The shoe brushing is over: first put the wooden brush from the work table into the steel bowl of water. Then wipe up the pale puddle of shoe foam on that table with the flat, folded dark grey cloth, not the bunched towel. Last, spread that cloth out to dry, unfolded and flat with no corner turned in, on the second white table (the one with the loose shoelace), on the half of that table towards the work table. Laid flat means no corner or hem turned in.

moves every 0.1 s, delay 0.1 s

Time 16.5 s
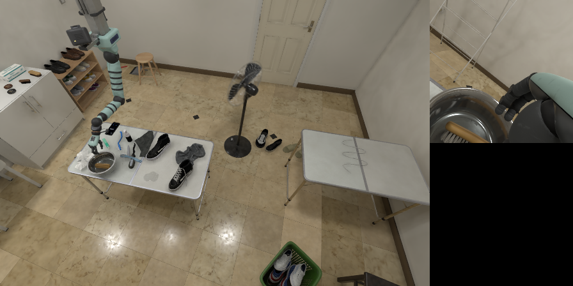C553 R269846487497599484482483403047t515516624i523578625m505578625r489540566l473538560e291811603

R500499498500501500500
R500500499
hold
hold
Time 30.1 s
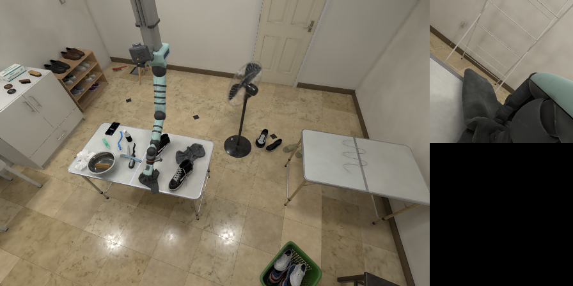C553 R375884442496598479480479404004t515537625i521555626m505556625r488543556l472540551e389817558

hold
hold
R499504502
R497504503
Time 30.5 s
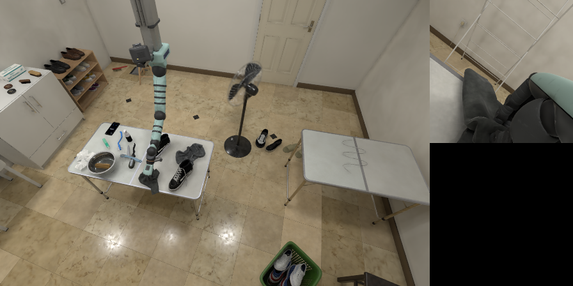C553 R375885442496598479480479404004t515537625i521555626m505556625r488543556l472540551e389817558

R495503503
R494503503
R494503503
R494503504
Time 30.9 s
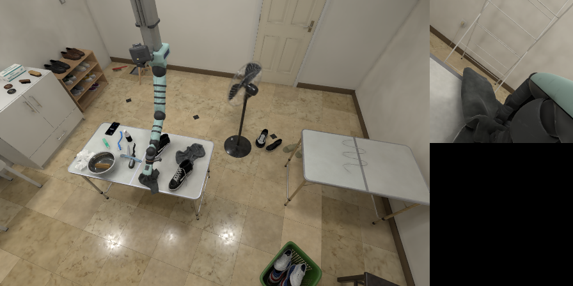C553 R374885442496598479480479404004t515537625i521555626m505556625r488543556l472540551e389817558

R493503504
R492503504
R490502504
R489502505
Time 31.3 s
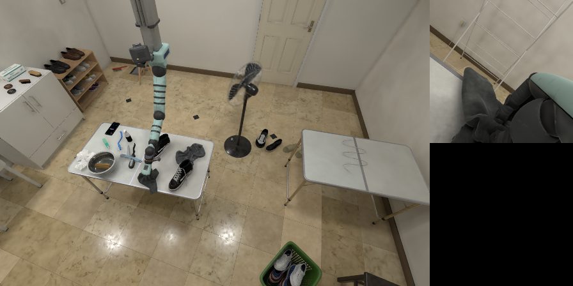C553 R371885443496598479480479404004t515537625i521555626m505556625r488543556l472540551e387817559

R487503505
R487503505
R489502506
R492503508
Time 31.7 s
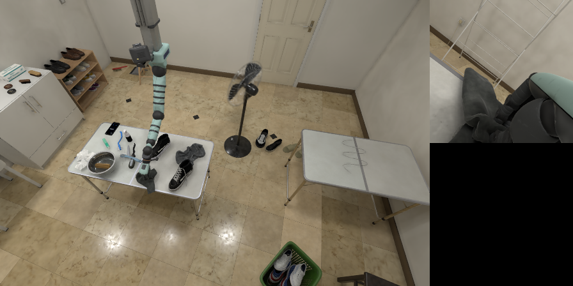C553 R367885444496598479480479404004t515537625i521555626m505556625r488543556l472540551e385817560

R495503511
R498502512
R502503512
R504503511
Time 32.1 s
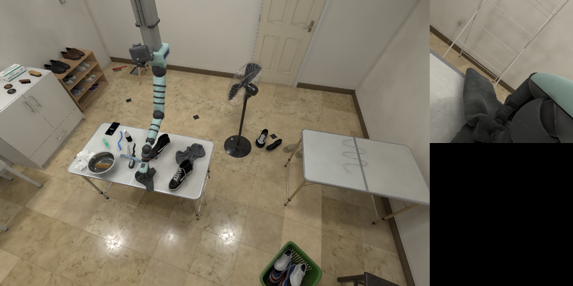C553 R365885448496598479480479404004t515537625i521555626m505556625r488543556l472540551e385820563

R507503508
R510503506
R512502502
R513503500
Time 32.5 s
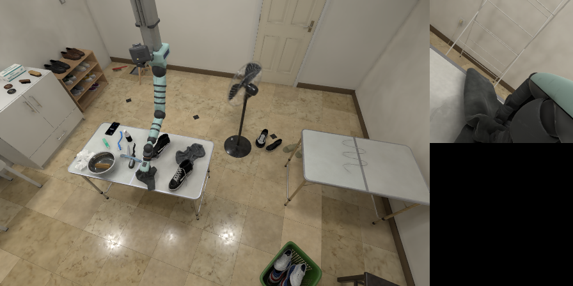C553 R368885450496598479480479404004t515537625i521555626m505556625r488543556l472540551e386822567

R513503499
R514502499
R514502499
R514502498
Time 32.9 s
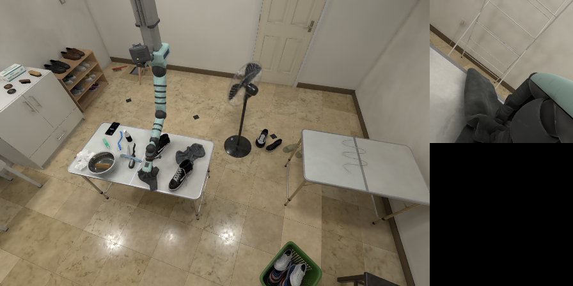C553 R373885449496598479480479404004t515537625i521555626m505556625r488543556l472540551e389822566

R513502499
R512502500
R511503502
R509503505
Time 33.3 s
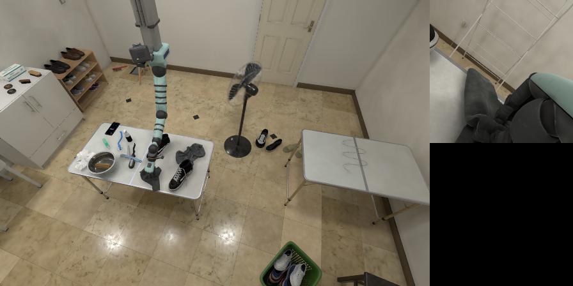C553 R378885448496598479480479404004t515537625i521555626m505556625r488543556l472540551e391822566

R507502509
R506502512
R502503512
R499503511
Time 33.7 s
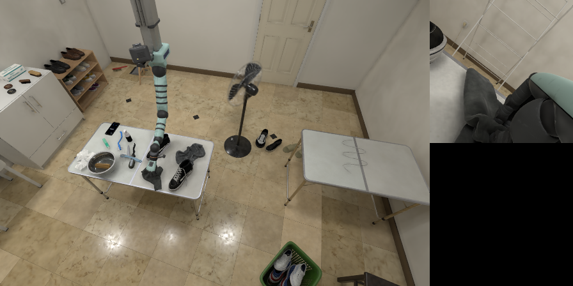C553 R381885451496598479480479404004t515537625i521555626m505556625r488543556l472540551e392823569

hold
hold
hold
hold
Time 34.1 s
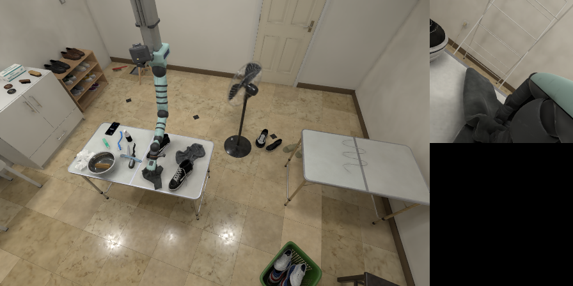C553 R380885453496598479480479404004t515537625i521555626m505556625r488543556l472540551e392824571

hold
R496502504
R492502506
R489503507
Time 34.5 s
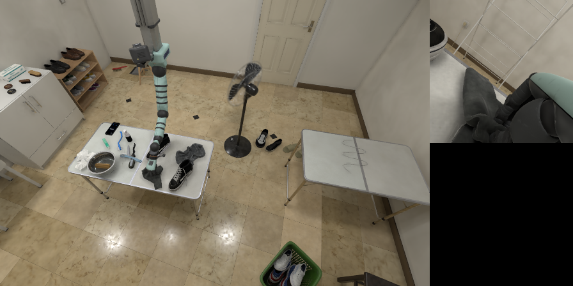C553 R379885453496598479480479404004t515537625i521555626m505556625r488543556l472540551e392825572

R487503506
R486503505
R487502505
R487502505
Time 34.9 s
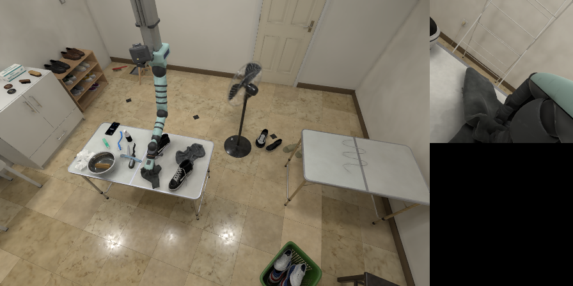C553 R375885455496598479480479404004t515537625i521555626m505556625r488543556l472540551e390825573

R486503504
R486502501
R486502498
R486502495
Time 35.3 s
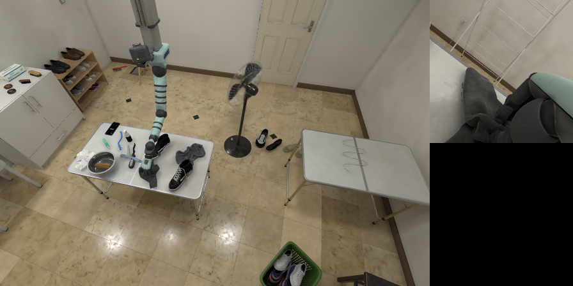C553 R370885456496598479480479404004t515537625i521555626m505556625r488543556l472540551e388825573

R486502493
R486501492
R488500491
R490500490
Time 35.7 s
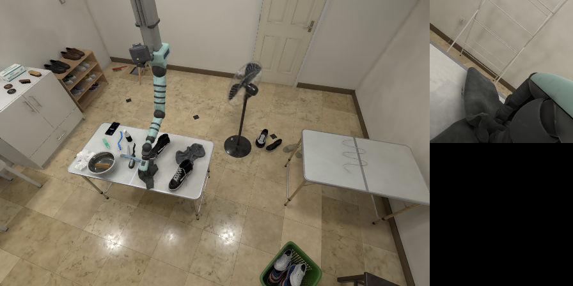C553 R363885452496598480480479404004t515536625i521555626m505556625r488543556l472540551e385823569

R493500488
R497500487
R500500486
R505500488
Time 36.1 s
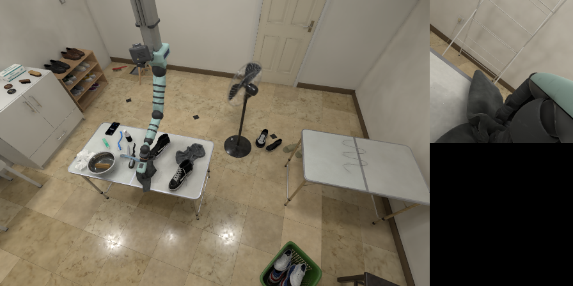C553 R361885447496598480480479404004t515536625i521555626m505556625r488543556l472540551e383819563

R509499491
R512500494
R514500496
R515500497
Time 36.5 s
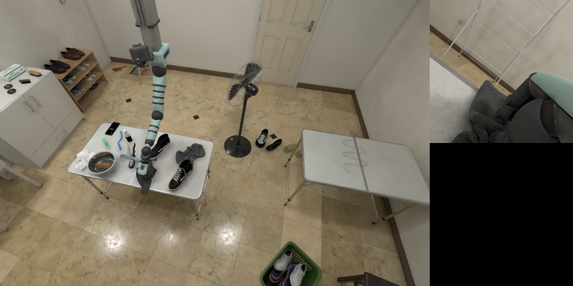C553 R365885443496598480480479404004t515536625i521555626m505556625r488543556l472540551e384816558

R516501497
R516501497
R515500496
R515500497
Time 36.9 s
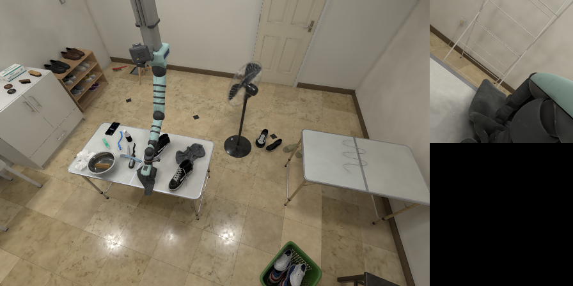C553 R372885442496598480480479404004t515536625i521555626m505556625r488543556l472540551e387816557

R515500496
R516500496
R516499496
R515500497
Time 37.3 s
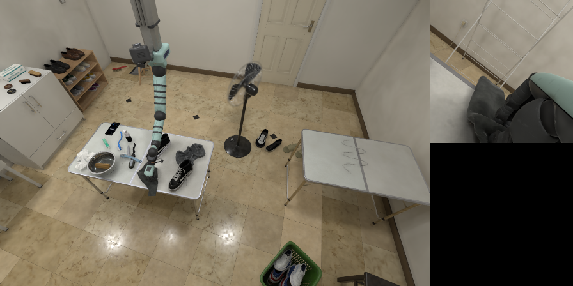C553 R379885440496598480480479404004t515536625i521555626m505556625r488543556l472540551e390815556

R515500497
R513500499
R512500501
R507501502
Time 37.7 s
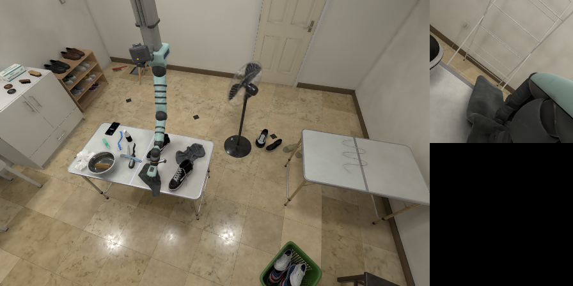C553 R384885439496598479480479404004t515536625i521555626m505556625r488543556l472540551e393814554

hold
hold
hold
hold
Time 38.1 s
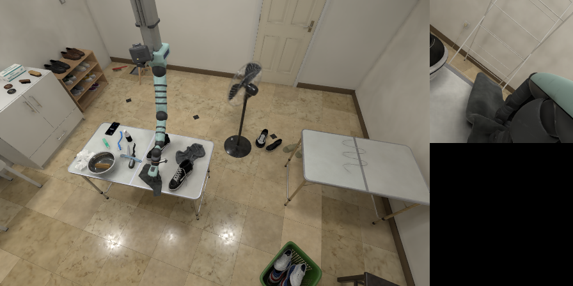C553 R386885440496598480480479404004t515536625i521555626m505556625r488543556l472540551e394814555

R502500505
R505500510
R505501515
R504500515
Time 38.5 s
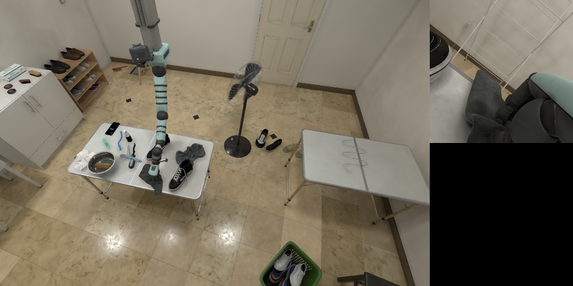C553 R387885442496598480480479404004t515536625i521555626m505556625r488543556l472540551e395817558

R503500515
R504500515
R503500515
R503501515
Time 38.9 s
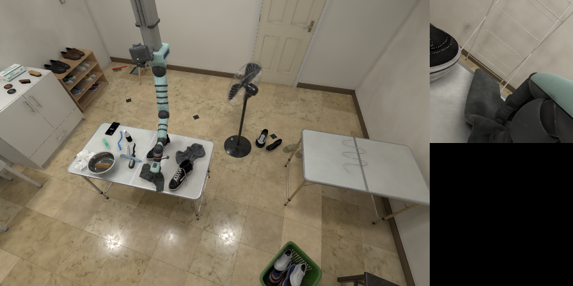C553 R389885449496598480480479404004t515536625i521555626m505556625r488543556l472540551e396822566

R502501514
R500500513
R495500510
R490501508
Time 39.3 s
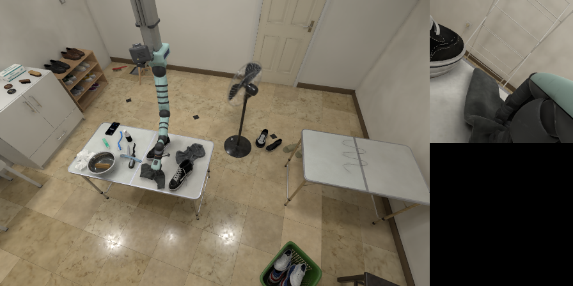C553 R389885455496598479480479404004t515536625i521555626m505556625r488543556l472540551e396825573

R487500506
R485500505
R485500505
R484500504
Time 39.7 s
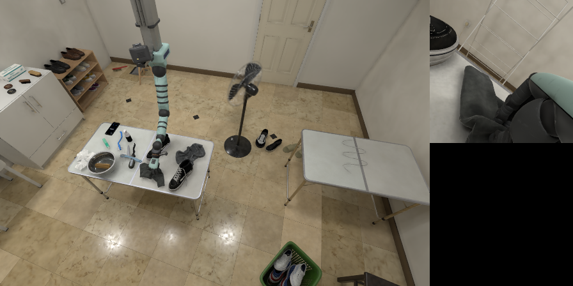C553 R383885458496598480480479404004t515536625i521555626m505556625r488543556l472540551e394827576

R485500504
R486500503
R487500500
R488500495
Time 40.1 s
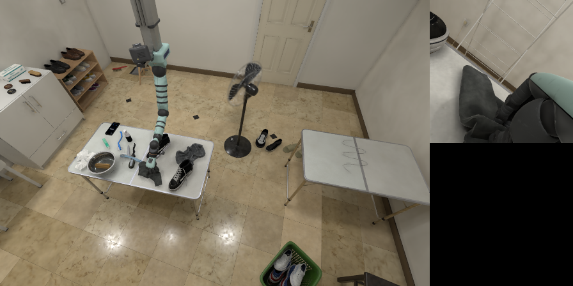C553 R377885459496598480480479404004t515536625i521555626m505556625r488543556l472540551e392827577

R490500490
R491500488
R492500488
R493499488
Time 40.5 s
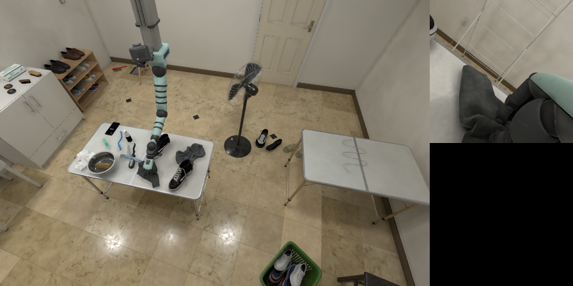C553 R372885455496598480480479404004t515536625i521555626m505556625r488543556l472540551e389825573

R497499489
R502500490
R509501492
R513500493
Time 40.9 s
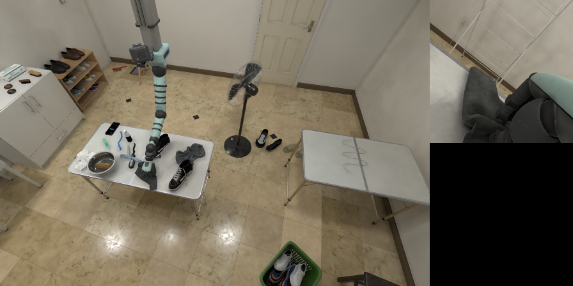C553 R372885451496598480480479404004t515536625i521555626m505556625r488543556l472540551e388822568

R515500495
R514500495
R509500497
hold
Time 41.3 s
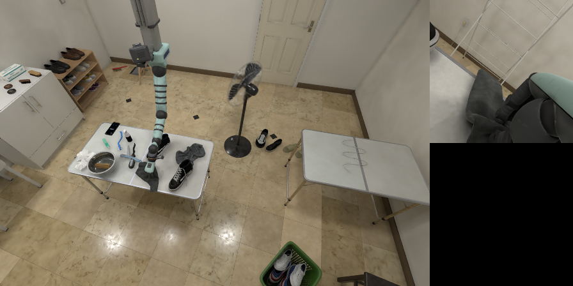C553 R378885448496598480480479404004t515536625i521555626m505556625r488543556l472540551e391821565

hold
hold
hold
R500483500
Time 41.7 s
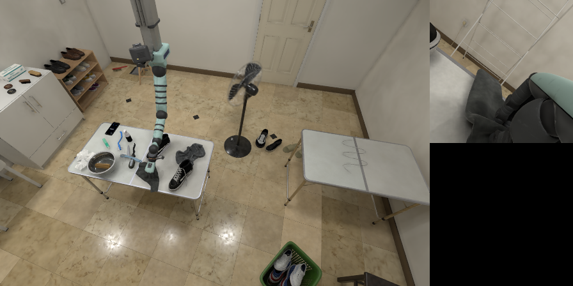C553 R378885448496598480480479404004t515536625i521555626m505556625r488543556l472540551e391821565

R500466500
R501460501
R503462503
R506463508500498500500
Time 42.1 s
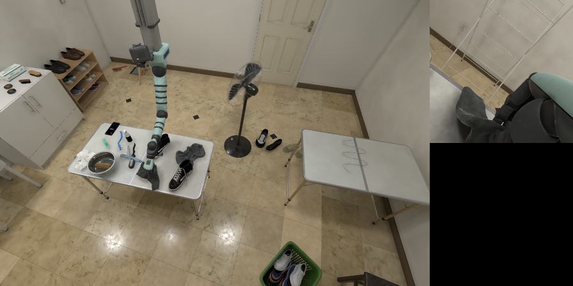C553 R378872448496598479480479404004t515537625i521555626m505556625r488543556l472540551e391823568

R510464512500496500500
R515466519501495500500
R519467523501494500500
R520468526500493500500
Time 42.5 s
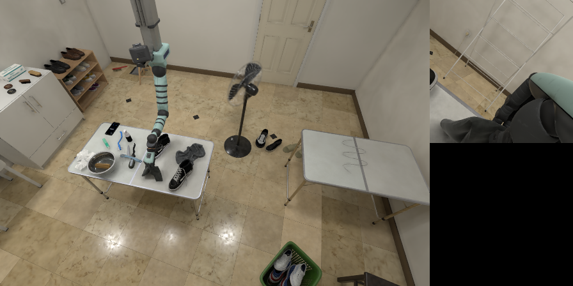C553 R383858454497598479485479403004t515537625i521555626m505555625r488543556l472540551e392825573

R520468527500493500500
R521468527501493500500
R521470525501493500500
R516477519500495500500
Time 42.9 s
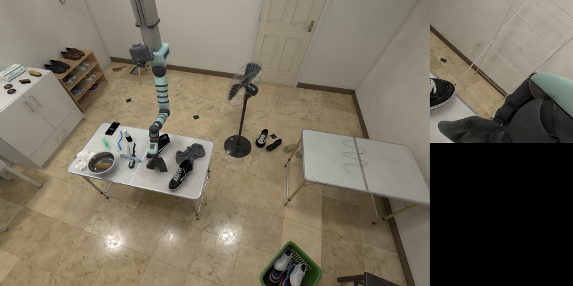C553 R392843465499598479495479402004t515537625i521555626m505555625r488543556l472540551e394828580

R511485513500497500500
R510488509501497500500
R509488509501497499500
R508488509500497499500
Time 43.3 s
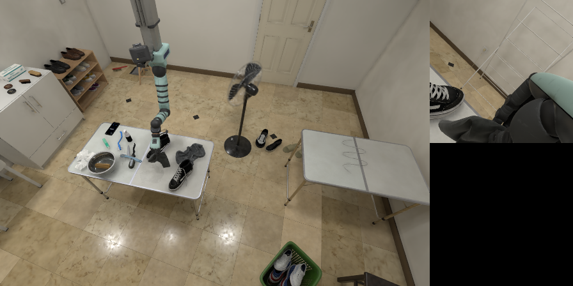C553 R398834473500598479501479402004t515537625i521555626m505555625r488543556l472540551e394829582

R507493507
R505498503
R502500500
hold
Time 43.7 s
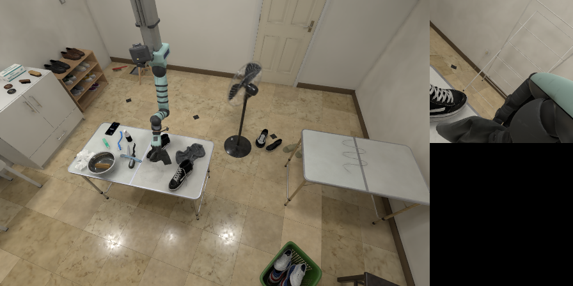C553 R400831475501598479503479402004t515537625i521555626m505555625r488543556l472540551e392829582

hold
R501501500501499500500
hold
hold
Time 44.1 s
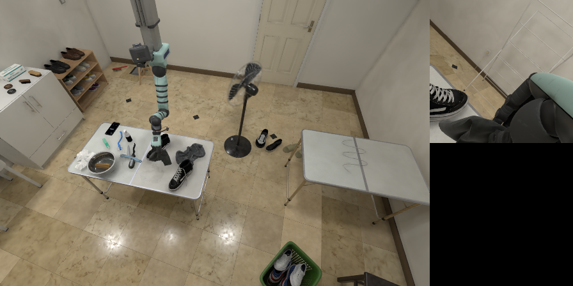C553 R400831475500598479503479402004t515537625i521555626m505555625r488543556l472540551e392828581

hold
hold
hold
hold
